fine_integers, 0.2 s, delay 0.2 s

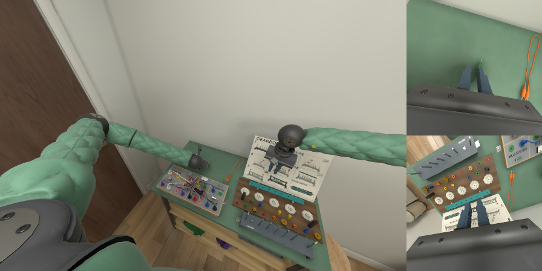R 631 -133 296, 1 0 -100, 23 97 0, 14. L 733 253 68, 65 -4 -76, -6 -100 1, 15. Camera 145 32 827, 72 28 -63, 36 -93 0
63068,-13312,29649,3697,31138,4,1395,73311,25274,6830,29248,-829,10732,1475

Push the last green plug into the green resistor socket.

63062,-13316,29648,3686,31138,12,1395,75120,23832,5012,28325,-2023,11839,1775
